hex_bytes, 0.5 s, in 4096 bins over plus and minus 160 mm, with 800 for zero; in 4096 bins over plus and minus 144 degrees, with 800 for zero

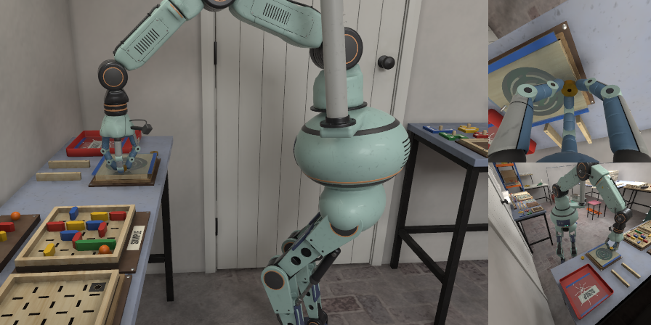R -336 407 1079, 0 100 1, -73 1 -69, 21, tips 0 -19 147, 16 10 147, -16 8 147. Base. Camera 457, 1 34 94, 100 -2 0

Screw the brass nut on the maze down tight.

8027FE8017FE7FFB92F5C800800800814804806800800800800800800
